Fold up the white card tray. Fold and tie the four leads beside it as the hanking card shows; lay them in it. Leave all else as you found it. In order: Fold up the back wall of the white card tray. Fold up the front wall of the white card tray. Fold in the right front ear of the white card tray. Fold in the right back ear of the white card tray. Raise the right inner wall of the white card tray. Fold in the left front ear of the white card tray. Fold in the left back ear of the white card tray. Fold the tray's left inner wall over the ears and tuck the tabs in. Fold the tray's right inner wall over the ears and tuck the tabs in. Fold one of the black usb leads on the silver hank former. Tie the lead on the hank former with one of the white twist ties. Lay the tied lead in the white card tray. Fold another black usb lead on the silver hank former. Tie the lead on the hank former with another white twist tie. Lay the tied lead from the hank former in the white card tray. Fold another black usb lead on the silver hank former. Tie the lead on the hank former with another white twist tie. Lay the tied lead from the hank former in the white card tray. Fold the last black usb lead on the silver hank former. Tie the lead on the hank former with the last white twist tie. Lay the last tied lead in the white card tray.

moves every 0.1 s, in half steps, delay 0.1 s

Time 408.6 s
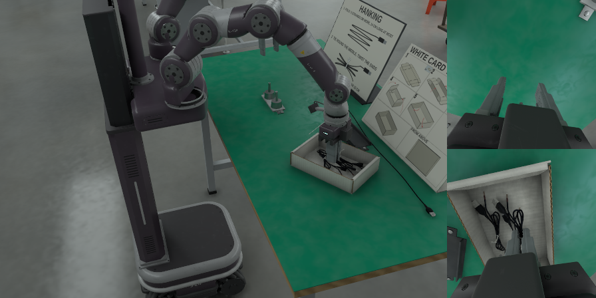C534 R568700522500600500430500428007e522593537 L536684700503600502411504455056e488580675

R491532509
R496510503
hold
hold
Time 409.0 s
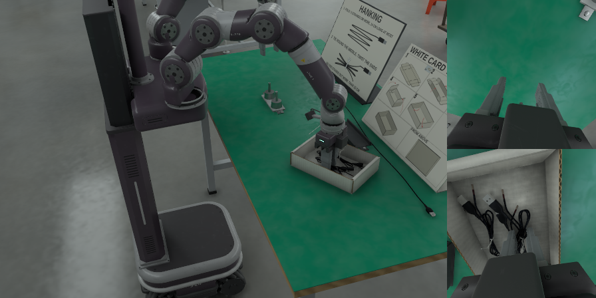C534 R567704523500600500430500428020e523595537 L536684700503600502411503455056e488580675

hold
hold
hold
hold
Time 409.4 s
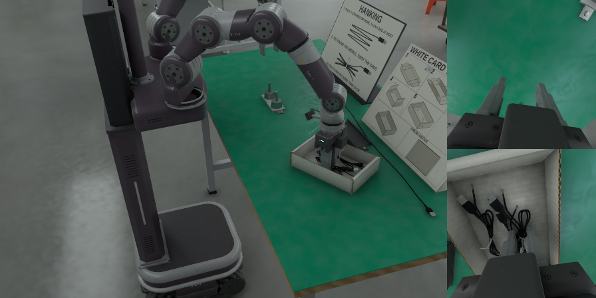C534 R567704523500600500430500428020e523595537 L536684700503600502411503455056e488580675

hold
R499498502
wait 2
R497498501
hold
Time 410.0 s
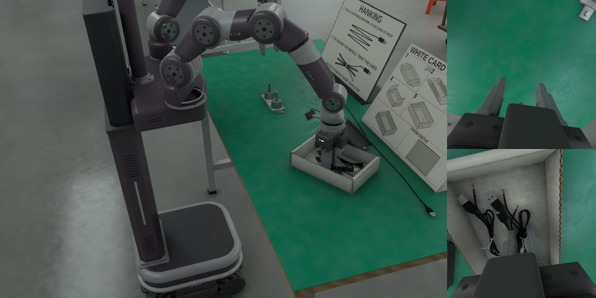C534 R567704524500600500430500428020e523595537 L536684700503600502411503455056e488580675

R497488501 L505498494500506500500
R497442501499500497500 L543502459502530496500
R500394500498498495503 L577504429505550494500
R504388497497488496500 L561502442505540496500
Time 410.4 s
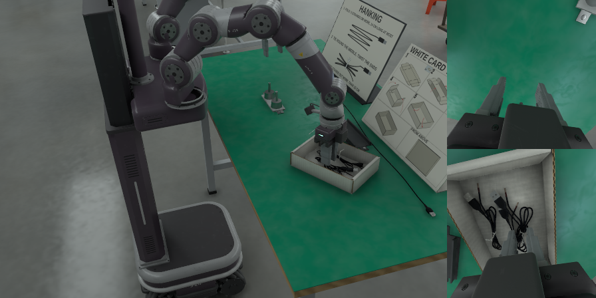C534 R567690524503600499431501427023e518587538 L547685691505600503403506476056e492582671

R505414496499474497508
R505450496498450499500 L504498497499504497500
R505476496496428498508
R507492495496418500500
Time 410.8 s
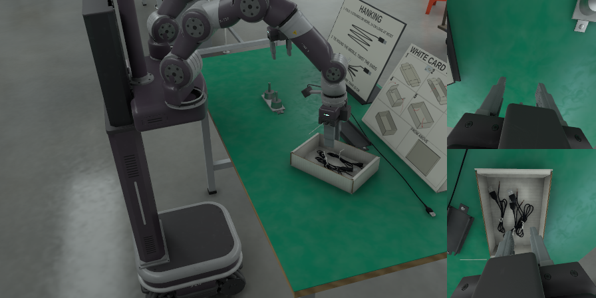C534 R568682523504600498458500409039e514581539 L548685690506600502402507480056e494583669

R508498493496418500509
R508502493496416500500
R507504495496416500507
R508502493496418498500
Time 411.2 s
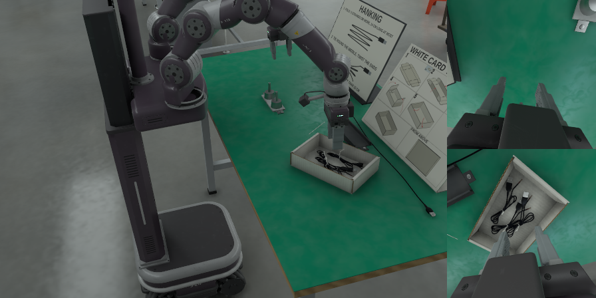C534 R571682521505600498525497403055e515582539 L548685690507600502402507480056e494583669

R510502494496418498500
R508502493494416499500
R508504493493416501500
R508502493494418499500
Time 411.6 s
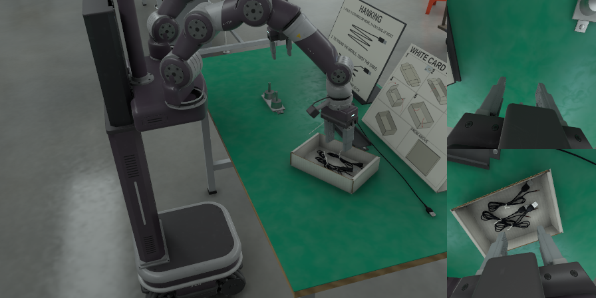C534 R573683520506600498570494429055e517584538 L548685690507600502402507480056e494583669

R508502493494418499500
R508502493494416499500
R508504493494416499500
R508504493494418499500
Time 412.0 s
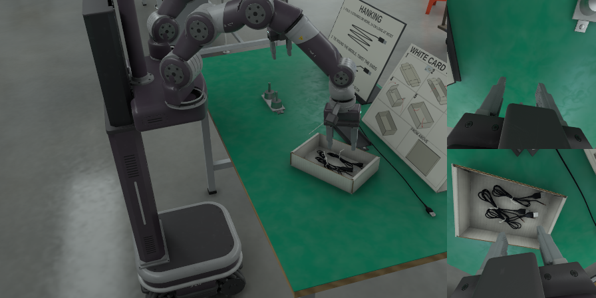C534 R575684518507600498598492482055e518585537 L548685690507600502402507480056e493583669

R508502493494424499500
R505500496496450500500
R500498500
hold
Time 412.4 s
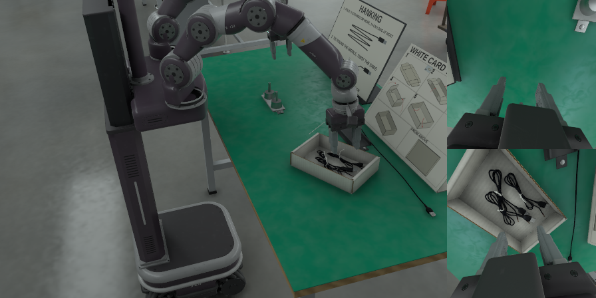C534 R577685517508600497598493519055e519587536 L548685690507600502402507480056e493583669

hold
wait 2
L498500504
L497500505
hold
